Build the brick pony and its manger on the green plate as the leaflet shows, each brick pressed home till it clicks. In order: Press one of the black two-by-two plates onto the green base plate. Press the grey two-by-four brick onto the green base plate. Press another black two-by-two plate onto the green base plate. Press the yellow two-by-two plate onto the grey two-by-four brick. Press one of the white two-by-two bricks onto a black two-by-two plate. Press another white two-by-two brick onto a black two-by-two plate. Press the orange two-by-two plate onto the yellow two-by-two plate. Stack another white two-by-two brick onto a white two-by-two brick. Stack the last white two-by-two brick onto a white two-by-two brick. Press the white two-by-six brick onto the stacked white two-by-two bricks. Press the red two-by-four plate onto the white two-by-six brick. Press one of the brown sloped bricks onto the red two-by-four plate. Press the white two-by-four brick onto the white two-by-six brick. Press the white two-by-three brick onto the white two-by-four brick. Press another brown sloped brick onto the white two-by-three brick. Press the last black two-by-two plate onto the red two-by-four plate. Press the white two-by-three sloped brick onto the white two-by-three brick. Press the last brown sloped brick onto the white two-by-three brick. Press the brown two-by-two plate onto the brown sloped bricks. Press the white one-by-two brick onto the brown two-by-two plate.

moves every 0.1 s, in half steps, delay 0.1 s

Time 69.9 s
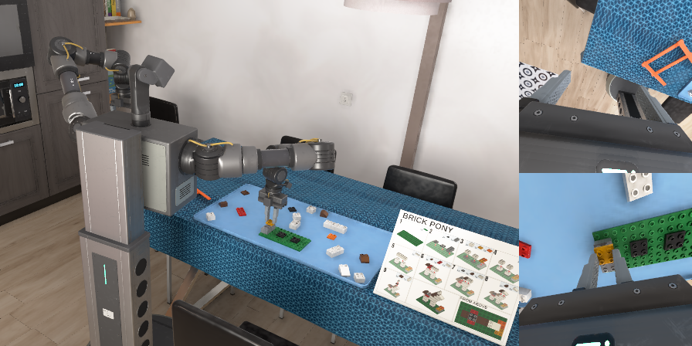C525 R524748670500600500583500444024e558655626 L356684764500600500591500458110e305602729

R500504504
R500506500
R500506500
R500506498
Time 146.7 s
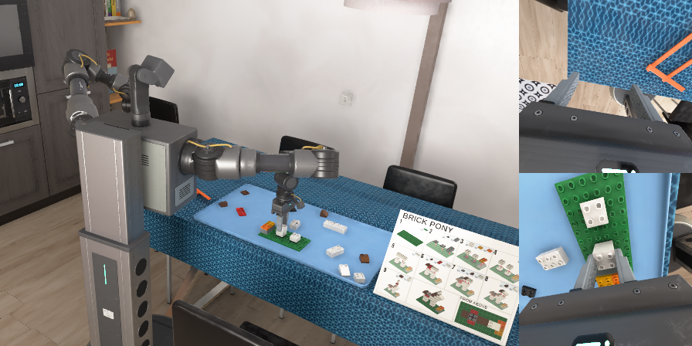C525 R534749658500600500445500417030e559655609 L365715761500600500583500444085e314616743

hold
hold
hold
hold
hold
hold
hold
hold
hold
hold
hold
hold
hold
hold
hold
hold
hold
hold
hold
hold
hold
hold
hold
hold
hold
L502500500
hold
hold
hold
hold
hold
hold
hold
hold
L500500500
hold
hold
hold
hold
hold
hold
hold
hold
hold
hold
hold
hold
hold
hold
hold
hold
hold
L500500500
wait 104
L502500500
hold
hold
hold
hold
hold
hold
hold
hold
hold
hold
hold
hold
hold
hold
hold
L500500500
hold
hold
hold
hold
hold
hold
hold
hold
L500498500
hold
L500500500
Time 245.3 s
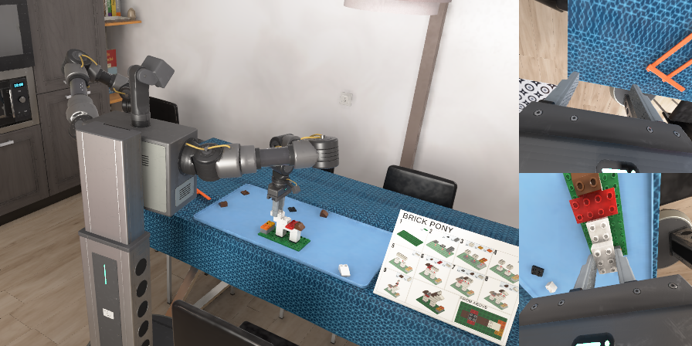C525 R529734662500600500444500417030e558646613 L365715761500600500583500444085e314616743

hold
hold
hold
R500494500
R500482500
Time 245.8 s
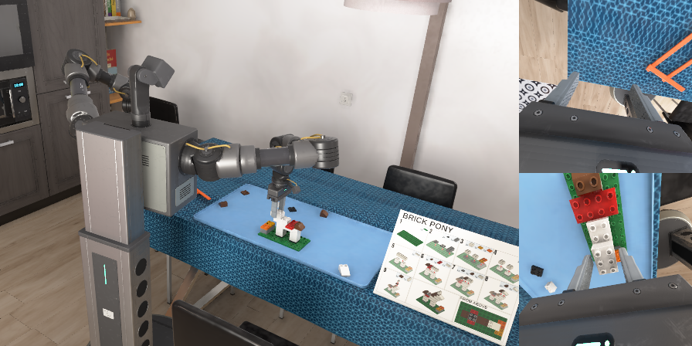C525 R529735662500600500445500417044e558646613 L365715761500600500583500444085e314616743

R504464502
R511448509e495470493
R526448521500498500500e492460499
R542468535500496500500e493468511
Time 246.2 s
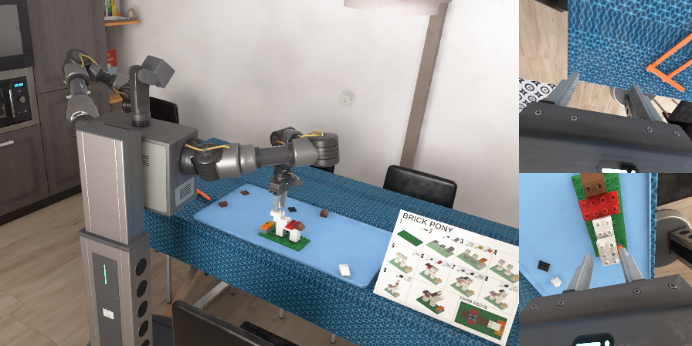C525 R531727663500600500445501417044e558643612 L365715761500600500583500444085e314616743

R561496549500494500500e497488524
R579518563500492500500e499500542
R592538573500490500500e500510556
R600550580500490500500e498520570
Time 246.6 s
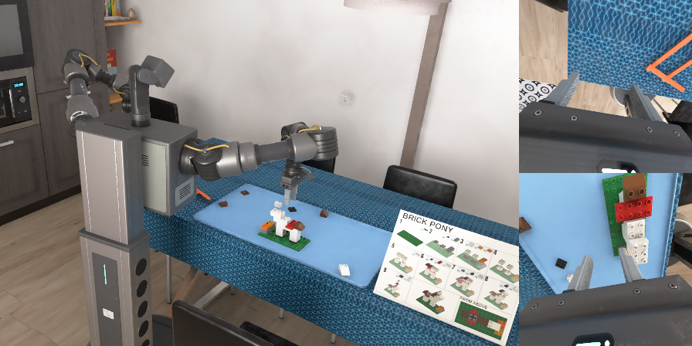C525 R544726674500600500449500414044e557639616 L365715761500600500583500444085e314616743

R600558580500490500500
R600560580500490498500
R600560578502490498500
R598558578502490498500
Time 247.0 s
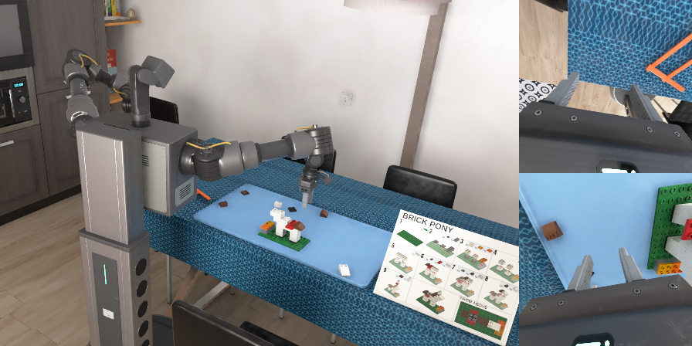C525 R564738690499600499455499411044e556644633 L365715761500600500583500444085e314616743

R587552570502492498500e472560600
R574544561500492496500
R554532542
R535520530500496498500
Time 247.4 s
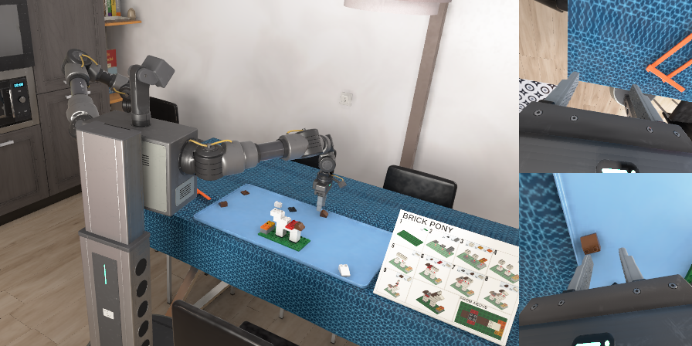C525 R580748704499600499460499408044e550654653 L365715761500600500583500444085e314616743

R518510516
hold
R504502500
hold
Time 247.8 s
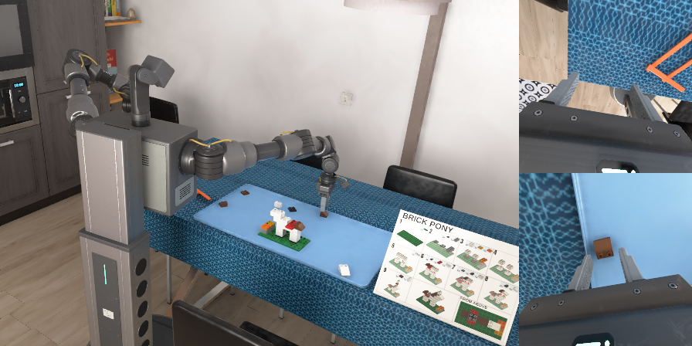C525 R584749707500600500461499408044e545659662 L365716761500600500583500444085e314616743

hold
R498506502
R498510504500498500500
R500518504
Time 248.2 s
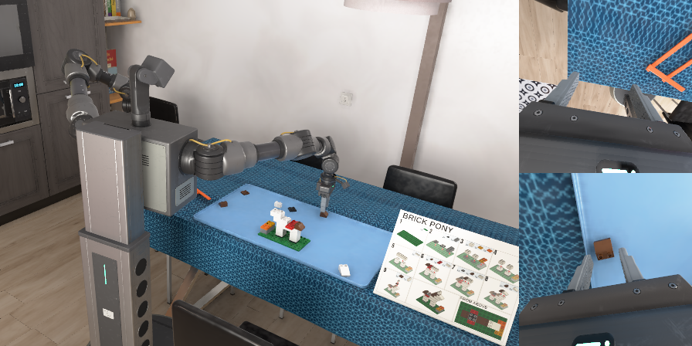C525 R584750707500600500461500408044e545660662 L365715761500600500583500444085e314616743

R500520502
R500518502
R500514502
hold
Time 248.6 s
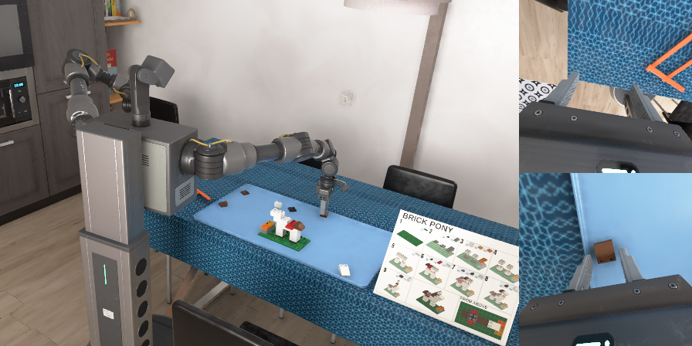C525 R584754708500600500462499408044e544663664 L365715761500600500583500444085e314616743

R498504500500500500476
hold
hold
R500500500
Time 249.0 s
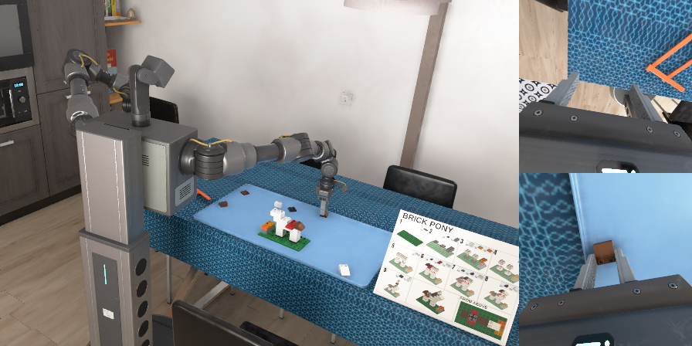C525 R584755708500600499462499408031e544664664 L365715761500600500583500444085e314616743

hold
R498496498
R496488496
R486478484
R473466471500504500500
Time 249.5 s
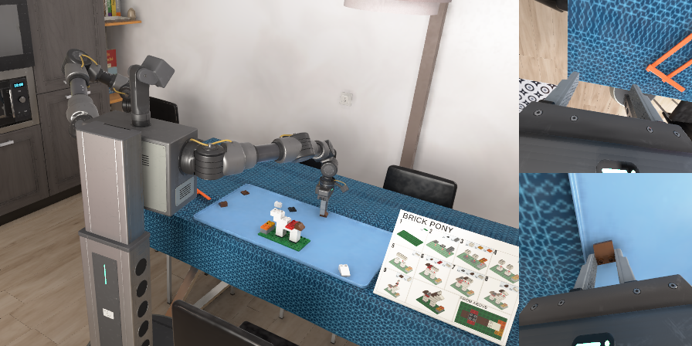C525 R583754707500600500462500407030e544662663 L365716761500600500583500444085e314616743

R459452453502506500500
R444442441502506500500
R430432428500508502500
R423424419498510502500
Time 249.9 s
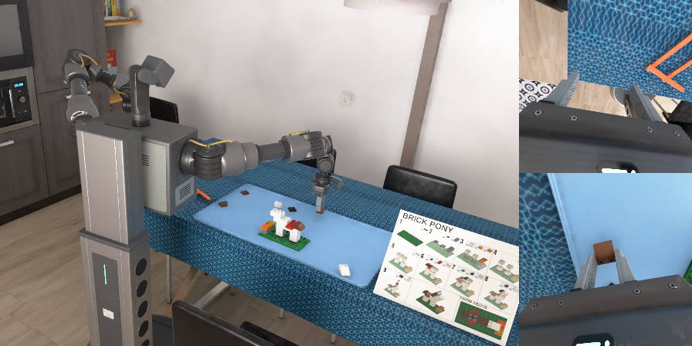C525 R576745699501600501459501409030e553653646 L365716761500600500583500444085e314616743

R419422414498510502500e519454391
R416426412498510502500e510450398
R416436412498510502500e502456410
R417446412498510502500e500470415
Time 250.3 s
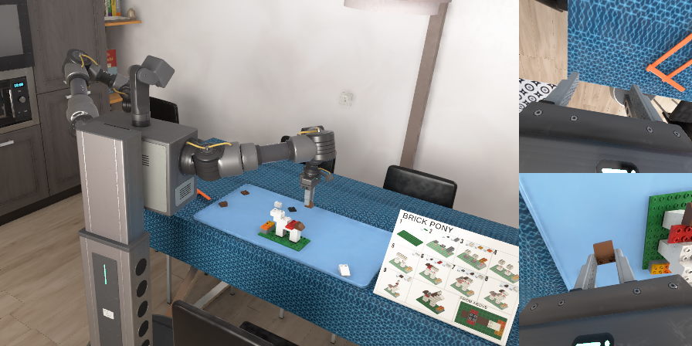C525 R560730682501600501453501412030e557644623 L365715761500600500583500444085e314616743

R421460414498510504500e497480423
R427472421498510504500e498494433
R437492434498508502500e498504451
R452512448498506502500
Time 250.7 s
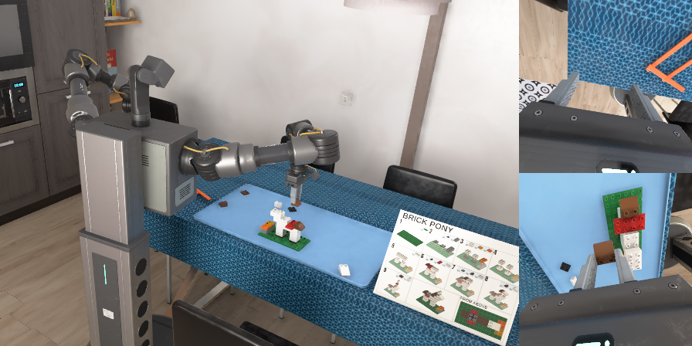C525 R544721665501600501447501415030e557640607 L365715761500600500583500444085e314616743

R468536464498504502500
R480548480498504502500
R493544491
R498532498
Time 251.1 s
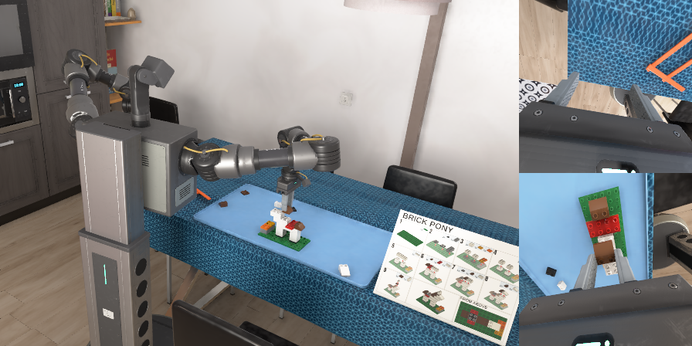C525 R537726657500600500444500417030e558644602 L365715761500600500583500444085e314616743

hold
R500504500
hold
hold
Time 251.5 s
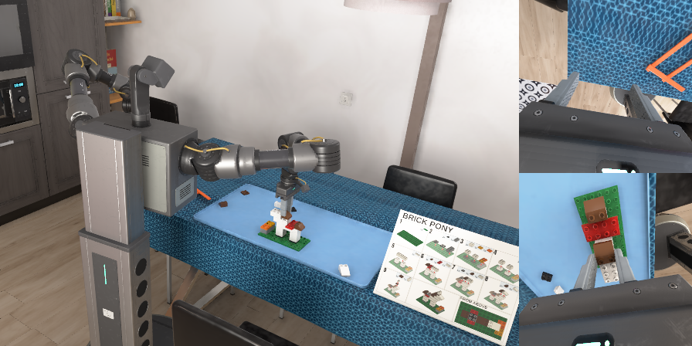C525 R537730657500600500444500417030e558645603 L365715761500600500583500444085e314616743

R498500502
R496502502
R496504502
R498504500
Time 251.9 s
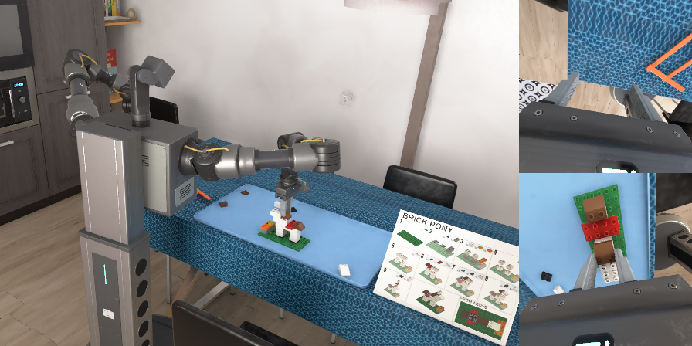C525 R536731657500600500444500417030e558645603 L365715761500600500583500444085e314616743

R500504500
hold
R500504500
R500506500
R500512500
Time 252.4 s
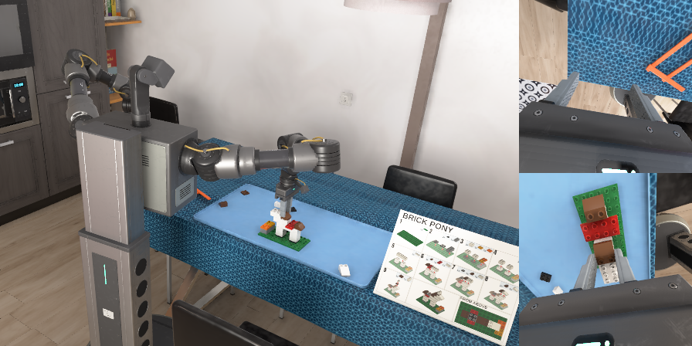C525 R536731657500600500444500417030e558646604 L365715761500600500583500444085e314616743

R500518500
R500518500
hold
R500508500
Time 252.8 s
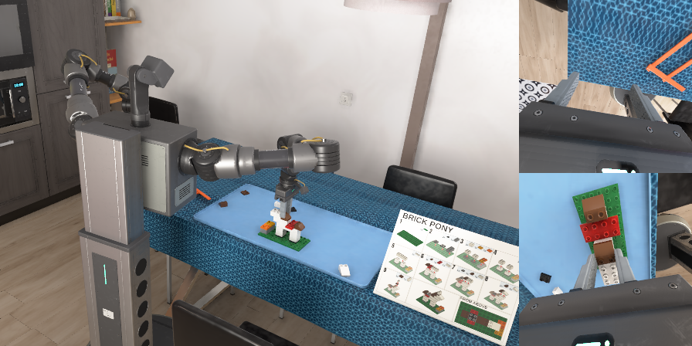C525 R536732657501600500444500417030e558646604 L365715761500600500583500444085e314616743

R500504500
hold
hold
R500500500500500500500
hold
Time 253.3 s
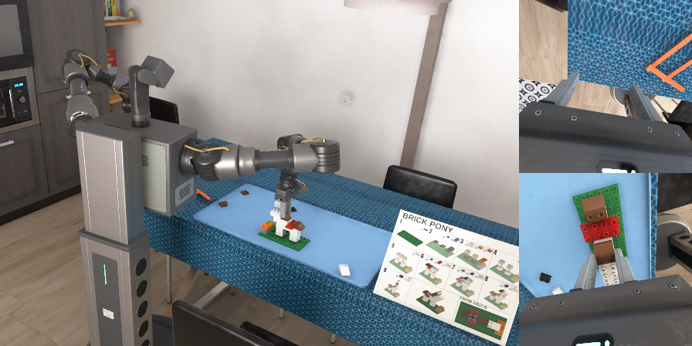C525 R536732657500600500444500417030e558646604 L365715761500600500583500444085e314616743

hold
hold
R500500500500500500514
hold
hold
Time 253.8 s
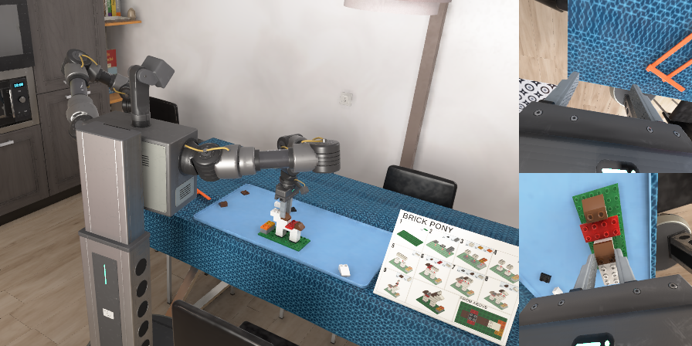C525 R536732657500600500444500417034e558646604 L365715761500600500583500444085e314616743

hold
hold
R500492500
R500482500
R501468508500502500500
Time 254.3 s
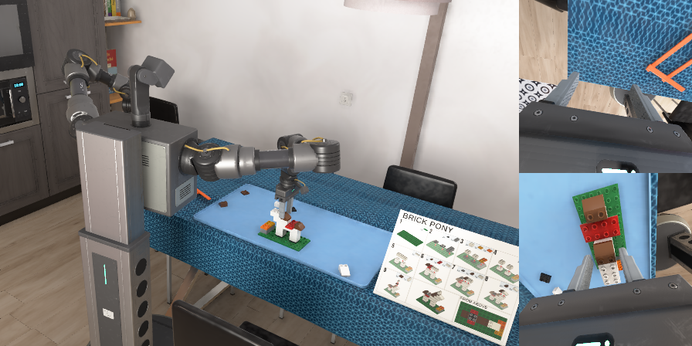C525 R536732657500600500444500417044e558646604 L365715761500600500583500444085e314616743

R502458518500506500486
R509464541500514500500
R515482564500522500500
R522498591500532502500
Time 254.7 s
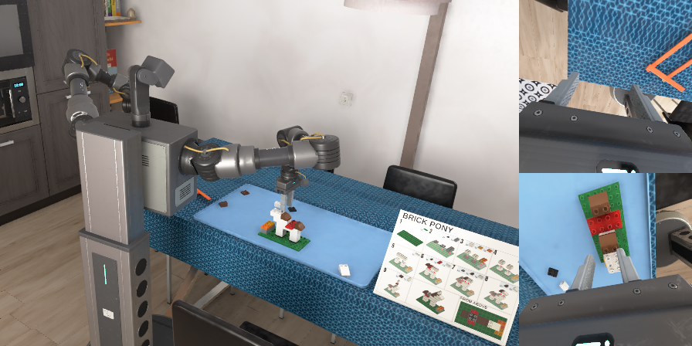C525 R537725661501600500440500420031e558642606 L365715761500600500583500444085e314616743

R526508610500538500500e490474602
R528524620500542500500e485484615
R530540624502544498500
R530562624502544498500
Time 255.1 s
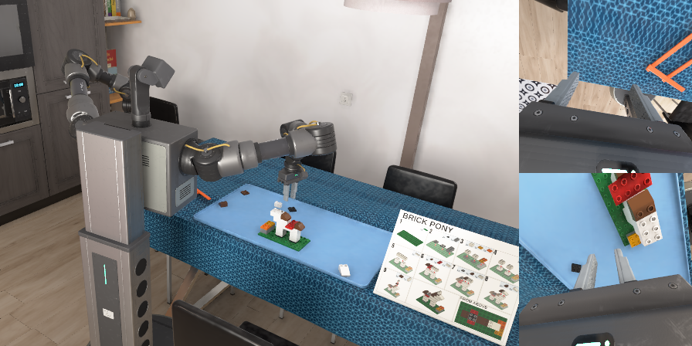C525 R542726682500600499422499437030e556638626 L365715761500600500583500444085e314616743

R530580622502542500500
R528584608500538500500
R524578589502532498500
R515558562502522498500
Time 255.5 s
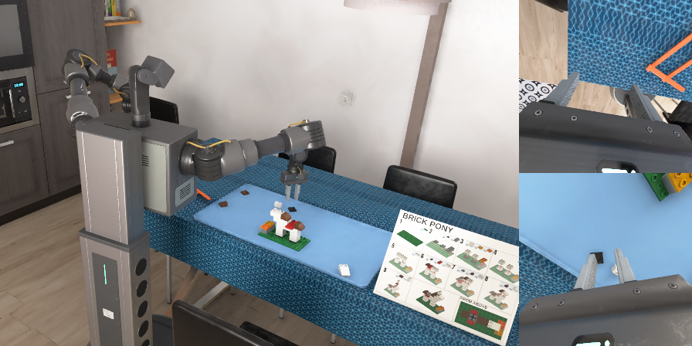C525 R547741706499600499407499463030e550646651 L365715761500600500583500444085e314616743

R510538539502514498500e481524540
R506518519
hold
hold
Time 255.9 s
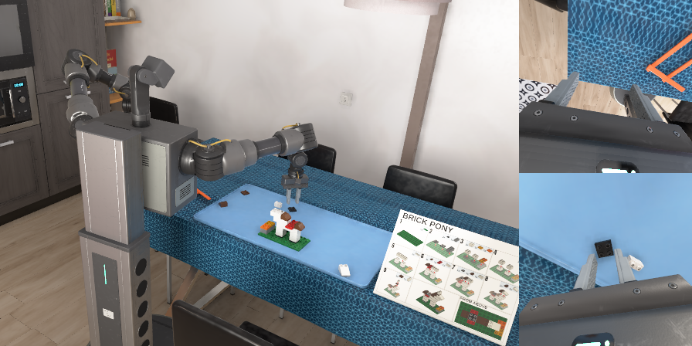C525 R549749716500600500404500474030e545652661 L365715761500600500583500444085e314616743

hold
R502506500500502500500
R502514500
R502520500
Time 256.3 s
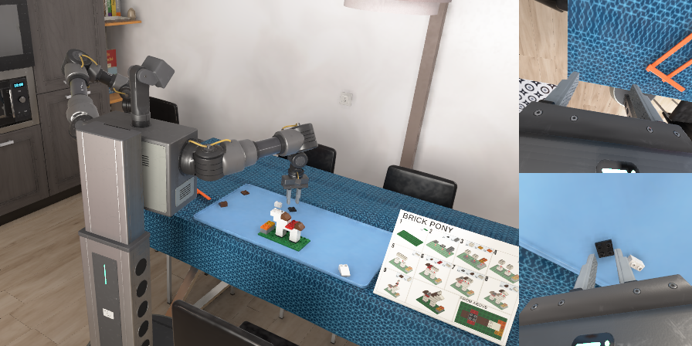C525 R550750716500600500403500474030e545652661 L365715761500600500583500444085e314616743

R502524502
R502522502
R500518500
R500510498
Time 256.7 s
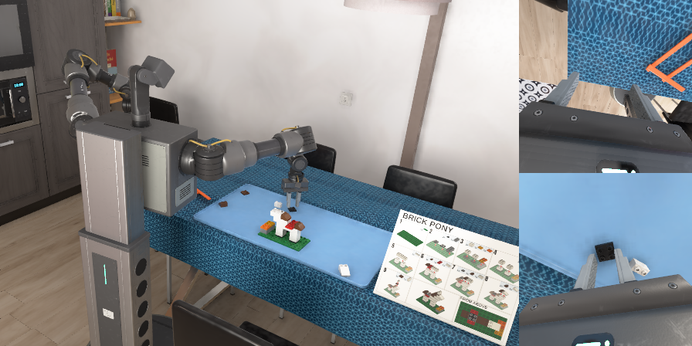C525 R550754716500600500403500474030e545656662 L365715761500600500583500444085e314616743

R500506498500500500483
hold
hold
hold
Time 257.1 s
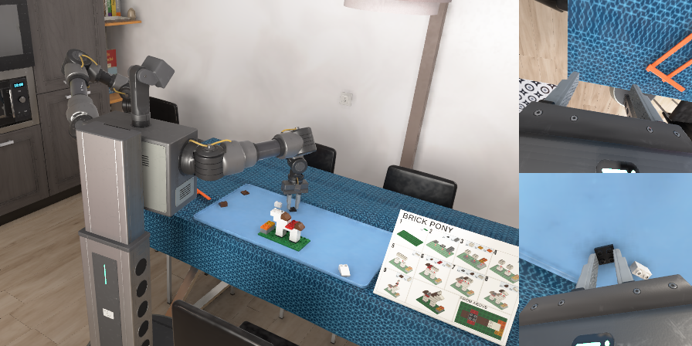C525 R550756716500600500403500474025e545657662 L365715761500600500583500444085e314616743

hold
R500496500
R498490498
R497478490500498500500
R497466473500492500500
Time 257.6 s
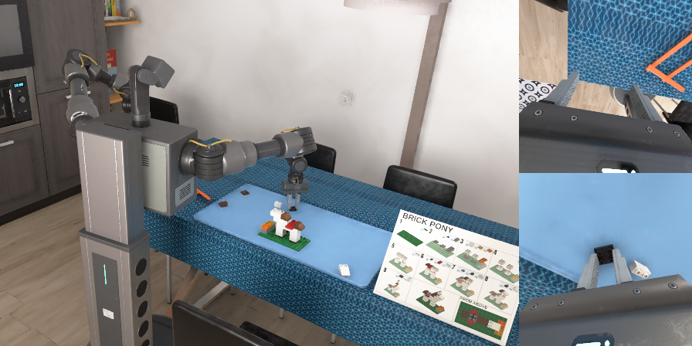C525 R550755715500600500403500474024e545656662 L365716761500600500583500444085e314616743

R494452447500484500500
R491444422500474500500
R490432396500466500500e536446397
R488424376500460502500e534446375
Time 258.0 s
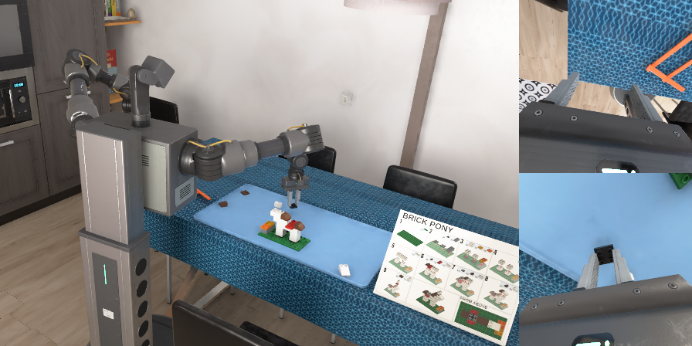C525 R549745704501600500408501461024e550650651 L365716761500600500583500444085e314616743

R485420363498458502500e530456361
R483424363498456502500e520472359
R483430363498456500500
R485440369498458502500
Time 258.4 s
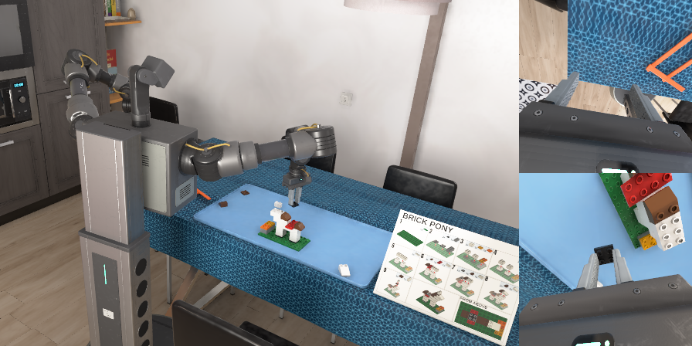C525 R546729677500600501423501436024e557641623 L365716761500600500583500444085e314616743

R489454388498464502500e497510387
R492466409498470500500e490498410
R493492437498480500500e490500443
R494516463498488500500
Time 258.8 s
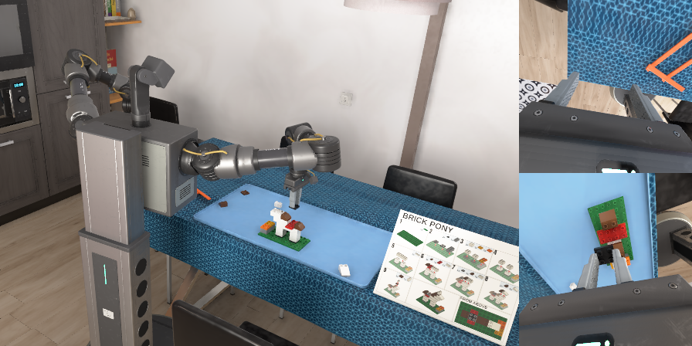C525 R544720655500600501441501419024e557642599 L365715761500600500583500444085e314616743

R498542482498494502500
R501554494
R502550498
R500532500500500498500
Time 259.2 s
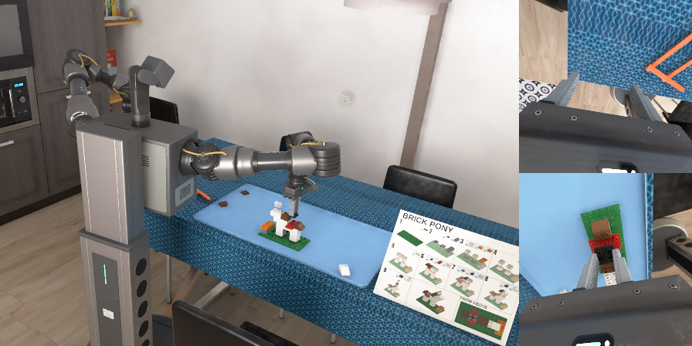C525 R544729652500600500444500417024e557645595 L365715761500600500583500444085e314616743

R498514500
R498504500
hold
hold
R500506500
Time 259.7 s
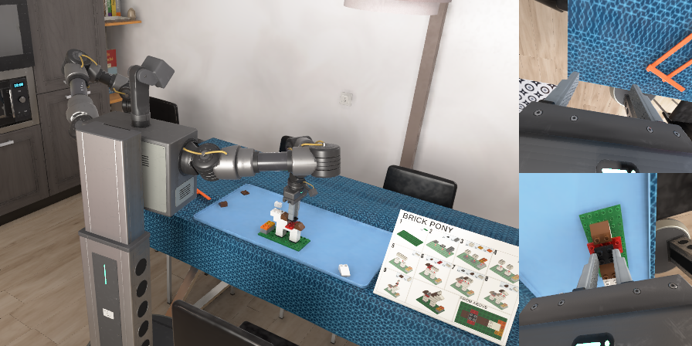C525 R544732652500600500444500417024e557646596 L365715761500600500583500444085e314616743

R500508500
R500512500
R500514500
R500516502
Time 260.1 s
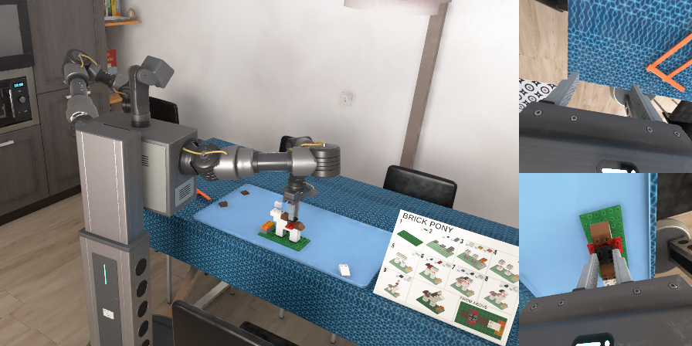C525 R544732652501600500444500417025e557647596 L365715761500600500583500444085e314616743

R500516502e502510504
R500518500e502516502
Re502516500
R500518500
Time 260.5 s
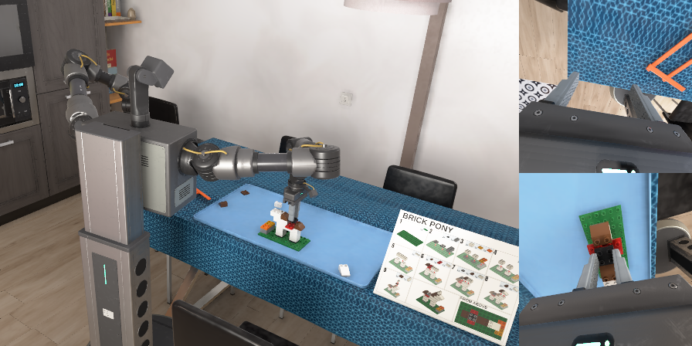C525 R544733652500600500444500417024e557648595 L365715761500600500583500444085e314616743

hold
hold
R498498500
hold
